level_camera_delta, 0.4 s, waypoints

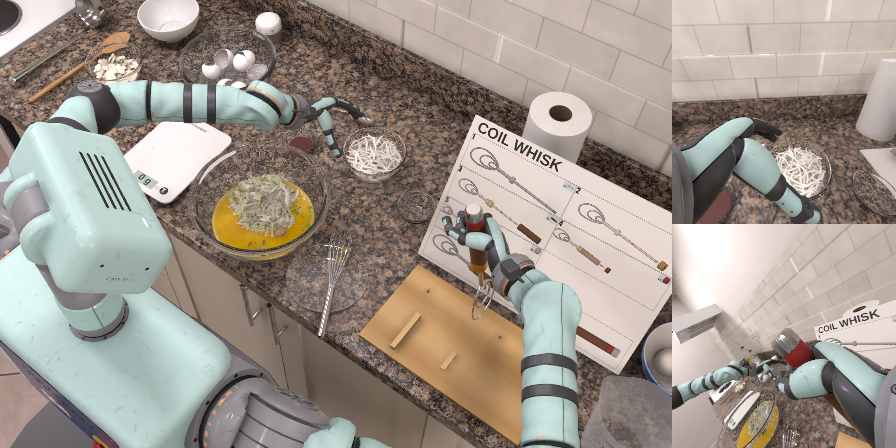R 138 895 632, -92 17 34, 34 0 94, 0, tips 17 50 94, 19 32 59, 5 31 55. L 0 1051 965, 63 74 -25, -35 -2 -94, 81, tips 13 16 101, 18 -95 101, 4 -95 103. Base. Camera 1197, -2 81 58, 100 2 0

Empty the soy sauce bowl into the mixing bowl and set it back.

R500500500500500499500t503511493i500500496m500504495 L430504554496515489500t500501500m500500500 B500500500
